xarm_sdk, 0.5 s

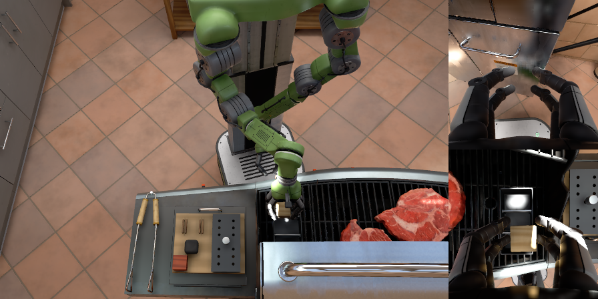R 542 -108 1040, 40 -11 -91, -25 -97 1, 41, tips 19 -28 147, 18 28 146, -18 30 146, -18 -30 146. L 254 -43 669, 86 -5 -50, -6 -100 0, 28, tips 18 22 147, 18 -22 147, -18 -22 147, -18 22 147. Base. Camera 868 -336 2318, -42 7 -90, 25 97 -4
right.set_servo_cartesian([542.5, -107.7, 1039.6, 179.7, -24.8, -14.6])
right.set_gripper_position(274)
right.move_thumb(18.6, -28.3, 146.8)
right.move_index(18.4, 28.3, 146.5)
right.move_middle(-18.4, 29.8, 146.5)
right.move_ring(-18.4, -30.1, 146.4)
left.set_servo_cartesian([254.4, -42.8, 668.5, 179.6, -60.0, -2.9])
left.set_gripper_position(186)
left.move_thumb(18.4, 21.8, 146.6)
left.move_index(18.4, -21.8, 146.5)
left.move_middle(-18.4, -21.8, 146.5)
left.move_ring(-18.4, 21.8, 146.5)
base.move(0.0, 0.0, 0.0)

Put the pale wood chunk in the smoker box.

right.set_servo_cartesian([517.5, -78.8, 1000.0, 179.8, -26.3, -14.4])
right.set_gripper_position(277)
right.move_thumb(18.6, -28.5, 146.9)
right.move_index(18.4, 28.6, 146.6)
right.move_middle(-18.4, 21.2, 145.5)
right.move_ring(-18.4, -21.0, 145.1)
left.set_servo_cartesian([254.5, -43.0, 668.5, 179.7, -60.0, -3.0])
left.set_gripper_position(187)
left.move_index(18.4, -22.1, 146.6)
left.move_middle(-18.4, -22.1, 146.6)
left.move_ring(-18.4, 22.1, 146.6)
base.move(0.1, -0.1, 0.0)
